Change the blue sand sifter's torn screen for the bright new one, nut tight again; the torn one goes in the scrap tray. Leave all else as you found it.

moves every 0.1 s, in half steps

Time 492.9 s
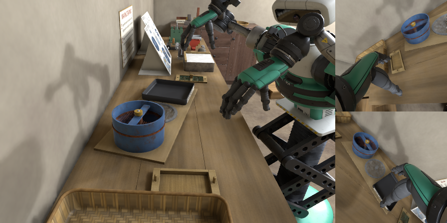C528 R530551489500600500402500480096t515488623i521606624m504606625r487607622l472604602e568537572 L549567387501600500598499520096t515512623i521394624m504394625r488393622l472396602e629563346

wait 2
Li501500500r500511501l500502501
Li502500500m501500500r500542494l502524507
Lm502500500r502564467l506554496
Li502500500r503552448l507562468
Lr502525453l504539454
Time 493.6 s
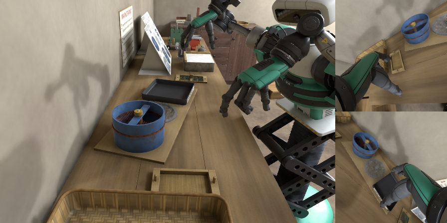C528 R530551489500600500402500480096t515488623i521606624m504606625r487607622l472604602e568537572 L549567387501600500598499520096t515512623i523394624m506394625r489456592l477449599e629563346

Lr501504475l502513465
Ll501500485
Lr500500498l501500497
Lr500500498l501500498
Ri501500500r500489501l500498501 Ll500500498
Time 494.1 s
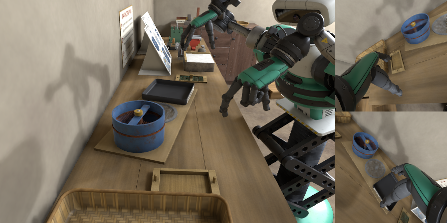C528 R530551489500600500402500480096t515488623i521606624m504606625r487607622l472604602e568537572 L549567387501600500598499520096t515512623i524395624m506394625r490460567l479461563e629563346

Ri502500500m501500500r500458494l502476507
Rm502500500r502436467l506446496 Ll500500498
Rm502500500r503448447l507438468
Ri501500500r502475456l504461454
Rl502488462
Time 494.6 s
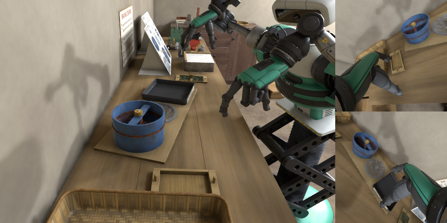C528 R530551489500600500402500480096t515488623i523605624m506606625r490540572l478538570e568537572 L549567387501600500598499520096t515512623i524395624m506394625r490460566l479462560e629563346

hold
Rr500501495l501500494
Rl500500498 B502502495
B507509483
R498500499 B513517466
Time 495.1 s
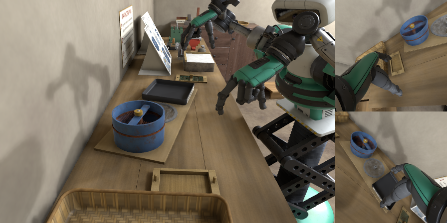C528 R530551491499600499401499483096t515488623i524605624m506606625r490540567l478539560e569537572 L545566389500600499599500516096t515512623i524395624m506394625r490460566l479462560e625563344

B520524451
B525530440
B528533433
B529533430
B527532433
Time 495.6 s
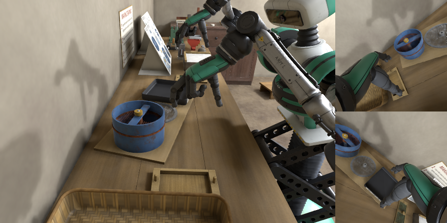C528 R524551501500600500400500507096t515488623i524605624m506606625r490540567l478539560e582537571 L516567397501600500600499493096t515512623i524395624m506394625r490460566l479462560e587563337

B524529441
B519523454
B512515469
B505506486
hold
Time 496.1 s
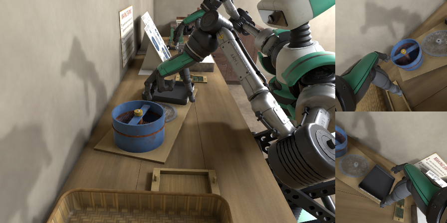C528 R523551507500600500402500518096t515488623i524605624m506606625r490540567l478539560e590537569 L502567405501600499598499481096t515512623i524395624m506394625r490460566l479462560e561563336

hold
L502498500
hold
hold
hold
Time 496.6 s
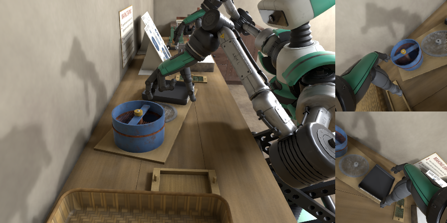C528 R523551507500600500402500518096t515488623i524605624m506606625r490540567l478539560e590537569 L503567405501600499598499482096t515512623i524395624m506394625r490460566l479462560e561563336

hold
L494500506500516500500t500495501i500509501m500506500
L486504509500536500500t500489501i500514501m500511500
L479506515500554500500t500489501i500514500m500512500
L475508519500566500500t500487500i500511500m500512500
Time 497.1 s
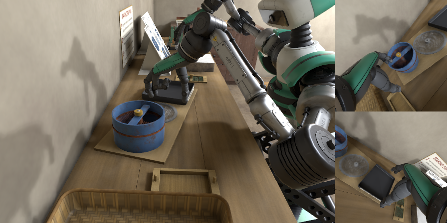C528 R523551507500600500402500518096t515488623i524605624m506606625r490540567l478539560e590537569 L500568407501600499589499454079t515501624i524409625m506405625r490460566l479462560e561564337

L473506523500572502500t500488500i500512500m500512500
L473508523502572502500t500487500i500513500m500512500
L473508521502572500500t500487500i500512500m500512500
L473508521500572500500t500488500i500505500m500512500
L473506521500574502500i500504500m500505500
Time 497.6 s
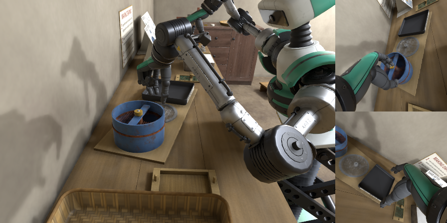C528 R523551507499600500402499518096t515488623i524605624m506606625r490540567l478539560e590537569 L492570413500600499541499409043t515483624i524425625m506424625r490460566l479462560e552569345

L473506523500574502500t500498500m500505500
L473508523500574500500t500502500i500501500m500501500
L473508523500572500500t500491498i499505499m500506498r500499499l500499498
L473508523500572502500t500499500i500501500m500501500r500499500l500499499e455472566
L473508523498574502500t500491499i500504499m500504499e461450562
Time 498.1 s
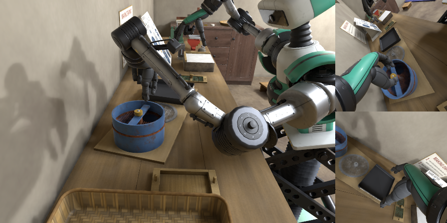C528 R523551507500600500402500518096t515488623i524605624m506606625r490540567l478539560e590537569 L485572419500600500475500403034t515478624i523428625m506428625r490460565l478461559e538568362

L473506521498574502500t500503501i500498501m500498501r500500501e463438566
L475506521500570500500e468436573
L479506517500556500500e479436561
L485504511500542502500e492438542
L490504507500534502500e496440538
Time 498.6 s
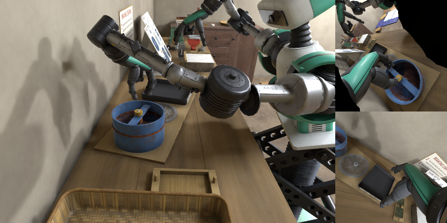C528 R523551507500600500402500518096t515488623i524605624m506606625r490540567l478539560e589537569 L479574423500600500429500429038t515480624i523427626m506427625r490460566l478461559e531551378

L490504507500532502500e500436544
L490510507500526502500e498448546
L490522505500520502500e496474540
L492524504500512500500e497492530
hold
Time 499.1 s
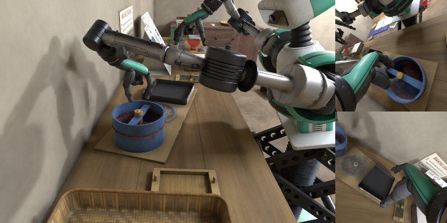C528 R523551507500600500402500518096t515488623i524605624m506606625r490540567l478539560e590537569 L477578425500600501417501444038t515480624i523427626m506427625r490460566l478461559e531541388

hold
hold
L500502500
L500520500498500500500
L500538502
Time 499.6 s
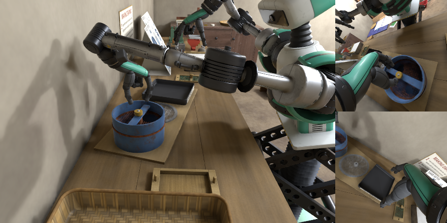C528 R523551507499600500402500518096t515488623i524605624m506606625r490540567l478539560e590537569 L477579425500600500417500444038t515480624i523427626m506427625r490460566l478461559e531542388

L500544502
L500538502
L500534500
L500528498500500502500
L502516500
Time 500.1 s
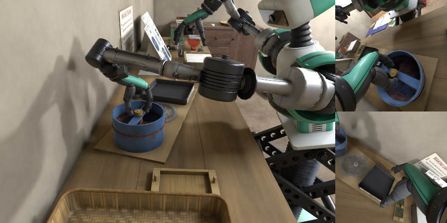C528 R523551507500600500402500518096t515488623i524605624m506606625r490540567l478539560e590537569 L477590425500600499417500444038t515480624i523427626m506427625r490460566l478461559e530546386

L502504500
hold
L500498500
hold
Lt500497500i500504500m500503500
Lt500491500i500507500m500508500
L500498500500498500500t500489500m500511500
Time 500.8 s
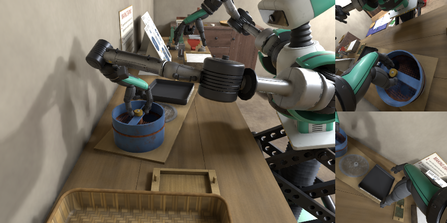C528 R523551507500600500402500518096t515488623i524605624m506606625r490540567l478539560e590537569 L477590425500600499417499444032t515477624i523430626m506429625r490460566l478461559e530546385

L500498500500496500500t500495500i500507500m500505500
L500500500502496500500t500501500i500506500m500505500
L502500502502494500500t500494498i500503499m500501499
L502498500500488500500t501486496i499505498m500504498r500500497l501500498
L500498500500474500500t501482494i499505497m500504497e508492468
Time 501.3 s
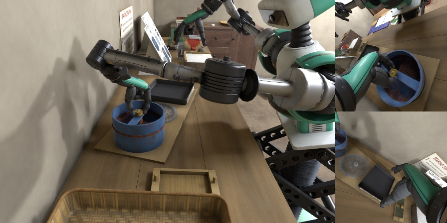C528 R523551507500600500402500518096t515488623i524605624m506606625r490540567l478539560e590537569 L477590425500600500420500440022t515474625i523437626m506437625r490460566l478461559e531546383

L502498500500456500500t502482495i499506498m500505498r500500497l501500497
L502498500500426500500t503481495i499508498m500505498r500500497
L502496502502400500500t503481495i499508498m500506498r500500497l500500498e546486390
L502496500502388500500t504479493i499509497m500507497r500500497l500500498
L502496502502386500500r500500497l500500498
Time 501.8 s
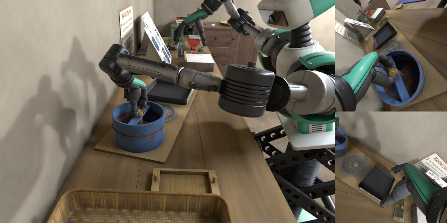C528 R523551507500600500402500518096t515488623i524605624m506606625r490540567l478539560e589537569 L476591425500600499470499405019t514471624i524437625m506438624r490460561l479460556e540543361

Re500500500 L502496502502390502500t505477493i498511497m500509497l500499498e562478421
L502496502504394502500r500499497l500499498
L502496504504402502500e546460464
L502496504502408502500t506477492m499509496l500499498
L502496504500412502500
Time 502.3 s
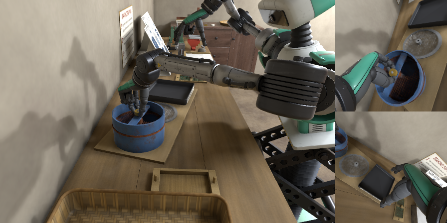C528 R523551506500600500402500518096t515488623i524605624m506606625r490540567l478539560e590537569 L476590425501600500567499426018t513471624i524438625m506438624r490459557l478459552e552535348

L502498504500412502500t507478493i498510497r499499499e504484504
L502498504500412502500e487504511
L500498504502406500500
L500496506500396500500t508478493i498511496r500498499
L500496506498388500500
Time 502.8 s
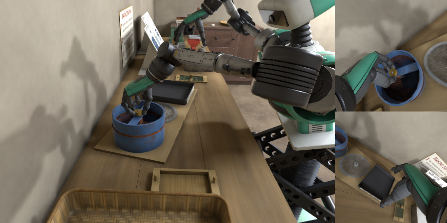C528 R523551506500600500402500518096t515488623i524605624m506606625r490540567l478539560e589537569 L477590424501600501600499501018t513470624i524437625m505438624r490458556l478459551e549531354

L500498506498386502500
L500498506498386502500e455478600
L500498506500384500500
L500498506500384500500e465492608
L498498506498386500500
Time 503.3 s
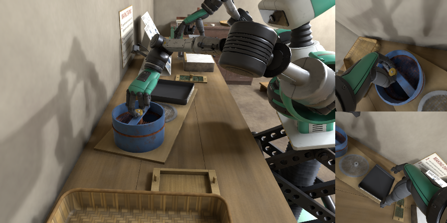C528 R523551507499600500402499518096t515488623i524605624m506606625r490540567l478539560e589537569 L477590424500600501558499582018t514470624i524437625m505438624r490457556l478459551e538526378

L498498504498386500500e471520597
L498498504500386500500
L498498504500402500500
Re500500500 L498498502500430500500e491518556
L498498502500458500500i498514496m500510496
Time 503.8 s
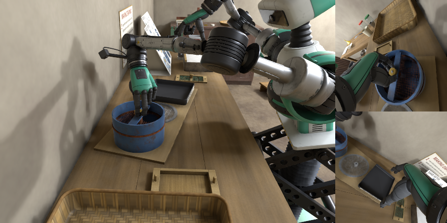C528 R523551507500600500402500518096t515488623i524605624m506606625r490540567l478539560e589537569 L477590425500600500467500594017t515469624i524436626m505438624r490457556l478459551e533533397

hold
Le500498508
L498498500500500500500
Lt504481493m501509496
Lt503483495i498513496m501508497
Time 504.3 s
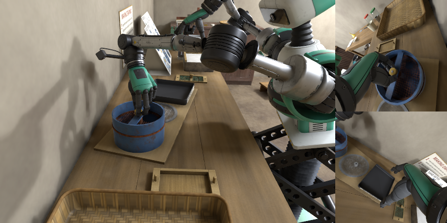C528 R523551507499600500402500518096t515488623i524605624m506606625r490540567l478539560e590537569 L477590425500600500456500590017t516469624i524436626m506438624r490457556l478459551e533532400

L500498500t502492498i499506499m500504499
L500498498500504500500t499500500i499500500m499500500
L500498496500512500500t500501500i500499500m499499500
L502500496500520500500t500501500i500498500m500498500
L500500498500548500500t500501500i500498500m500497500
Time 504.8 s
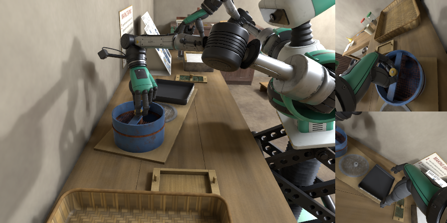C528 R523551507500600500402500518096t515488623i524605624m506606625r490540567l478539560e590537569 L477590425500600500463500593022t516473625i524434626m505437625r490457556l478459551e533531397

L500498498500584500500t500502500i500496500m500496500e518460455
L500496498500606500500t499503499m500495500r500501502l500501503
L500498498498612500500i500498499m501497500r500502506
L500496500498612502500r500502504l501503504
L500500500500612500500m501499500r500502506l501501504
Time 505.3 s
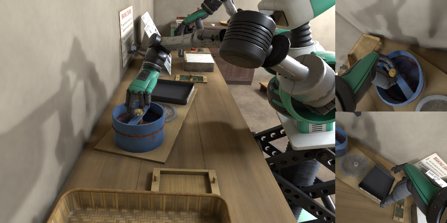C528 R523551507500600500402500518096t515488623i524605624m506606625r490540567l478539560e589538569 L477590424500600499550500586029t516475624i524431625m506432625r490459560l478460554e540523380

L500498500500612500500r500501505
L500498498500614500500l500499503
L500500498500614500500l500500502
L498500498500612500500r500500501l500500502e538542414
L498500500502608500500r500500501
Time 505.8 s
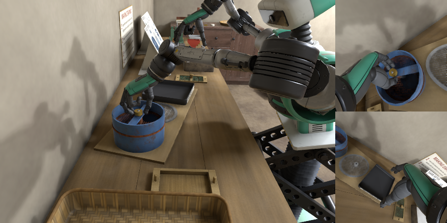C528 R523551507500600500402500518096t515488623i524605624m506606625r490540567l478539560e589538569 L477590425501600499599499490030t516476624i524431625m506431625r490460565l478461559e549530355

L498500500502600500500
L498500498502594500500e514534469
L496500498502592500500e499540484
L496500500502590500500e482558493
L498502500500594498500e467572512
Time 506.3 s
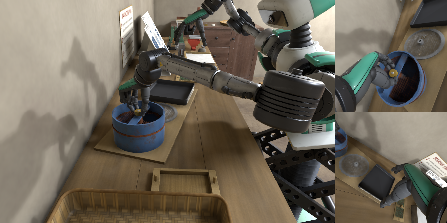C528 R523551507500600500402500518096t515488623i524605624m506606625r490540567l478539560e589538569 L476590425499600499557500418030t516476624i524431625m506431625r490460566l478461559e551541347

L498502500500602498500
L500502500500608498500
L502500502500612498500e442514577
L502500504500614498500
L502500504500614498500
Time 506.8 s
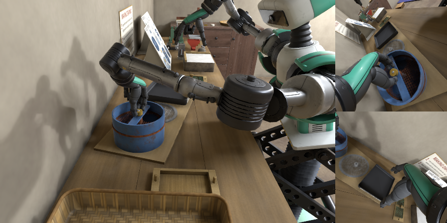C528 R523551507499600500402499518096t515488623i524605624m506606625r490540567l478539560e589538569 L476590425498600500471499404030t516476624i524431625m506431625r490460566l478461559e538549362

L504504502498610496500e450494628
L504502502498602496500
L504496502498572498500
L506500502498534498500
L502500498
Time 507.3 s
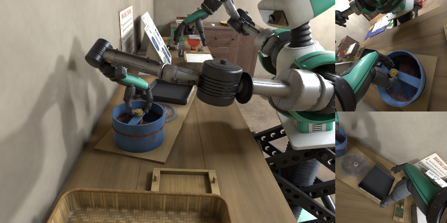C528 R523551507500600500402500518096t515488623i524605624m506606625r490540567l478539560e589538569 L477590425500600501415500448030t516476624i524431625m506431625r490460566l478461559e530549387

hold
Lt499501500
L502500500498498500500t499497500i500504500m500504500
L500500500498496500500
L500498498500494500500i499504500
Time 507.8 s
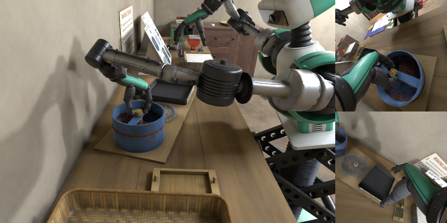C528 R523551507500600500402500518096t515488623i524605624m506606625r490540567l478539560e589538569 L476590425500600500415500447025t515474624i524434625m506434625r490460566l478461559e530549387

L500498500500492500500t500497500i499505500m500504500
L500498500500480500500t500499500i499500500m500499500
L500500500500464500500t501494499i500502499m500502499r500500499l501500499e510496454
L500500498500438500500t501489497i499504498m500503498r500500497l501500497
L500498498500410500500t502486496i499506498m500505498
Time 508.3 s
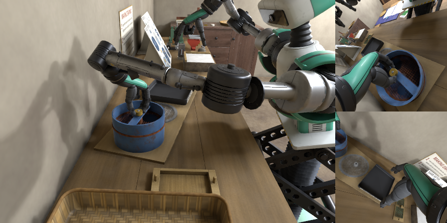C528 R523551507500600500402500518096t515488623i524605624m506606625r490540567l478539560e589537569 L476590425500600499439499420019t513471623i523436625m506438623r490460564l479460558e532549377

L500498498502392502500t503486496i499506498m500505498r500500497e552496376
L500496498502386502500r500500497l501500498
L502496498504386500500i499508498m500505499l501500498
L502496498504388502500t503487497r500500497l500500498e560484421
L502496500502392502500i499509498r500500497l500500498
